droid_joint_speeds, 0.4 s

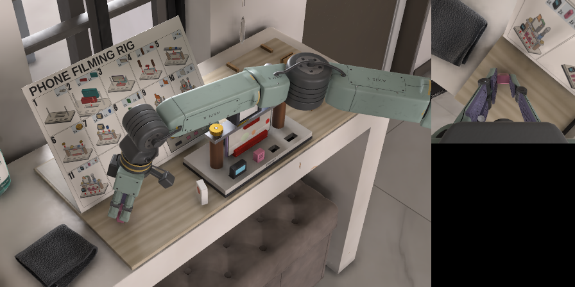R joints -34 96 -92 49 -95 80 -137, 641 626 53, 22 19 -96, 64 -77 0, 23. Torso joints 612. Base. Camera -152 1043 1039, 56 -48 -68, -65 -76 0

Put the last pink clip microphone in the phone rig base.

[0.27, 0.20, 0.10, 0.50, 0.07, 0.21, 0.37, 0.85, -0.001, 0.000, 0.000, 0.000]
